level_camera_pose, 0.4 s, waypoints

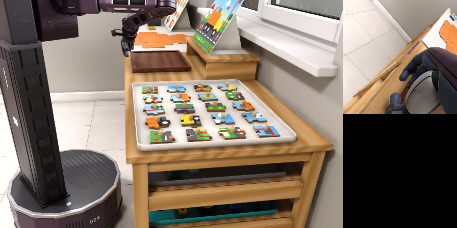R -215 376 1430, -1 100 0, -32 0 95, 12, tips 14 22 91, 15 57 92, 5 37 63, -8 34 56, -18 32 50. Base. Camera 1161, 1 43 90, 100 -2 0
R446594608499600500468500595012t500500500i500500500m500500500r500500500l500500500 B500500500

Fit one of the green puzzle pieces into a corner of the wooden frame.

R453585597500600500470500595012
